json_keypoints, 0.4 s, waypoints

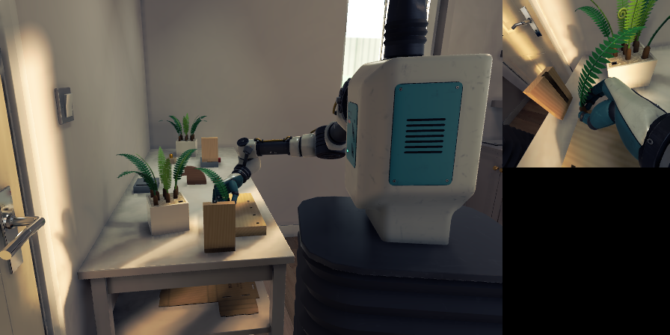R 379 -425 850, -22 75 -62, 97 25 -3, 8, tips 15 34 124, 23 57 126, 7 56 125, -10 42 56, -22 41 51. Base. Camera 202 618 1269, 9 -96 -26, -100 -10 1
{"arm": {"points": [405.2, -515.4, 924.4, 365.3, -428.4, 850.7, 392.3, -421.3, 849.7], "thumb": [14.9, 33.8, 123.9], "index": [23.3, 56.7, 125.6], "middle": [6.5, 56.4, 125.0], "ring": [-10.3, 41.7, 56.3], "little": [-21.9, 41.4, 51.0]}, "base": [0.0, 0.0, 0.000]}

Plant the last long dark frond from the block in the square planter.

{"arm": {"points": [405.3, -515.7, 934.6, 369.3, -427.6, 860.8, 388.7, -422.5, 860.1], "thumb": [16.1, 47.3, 119.5], "index": [22.7, 50.1, 122.8], "middle": [6.0, 49.8, 122.0], "ring": [-10.3, 43.7, 55.3], "little": [-21.3, 40.7, 51.5]}}
